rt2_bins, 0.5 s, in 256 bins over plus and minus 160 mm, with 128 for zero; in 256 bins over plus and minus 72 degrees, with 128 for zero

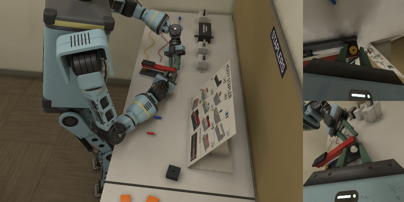R 435 30 48, 52 81 -26, 73 -58 -36, 34. L 476 89 47, -20 -76 -61, 76 -51 39, 34. Base. Camera 80 -1118 1087, 15 68 -72, 98 -22 0

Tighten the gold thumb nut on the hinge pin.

0 129 128 128 74 71 165 176 128 128 128 157 169 135 175 128 128 128
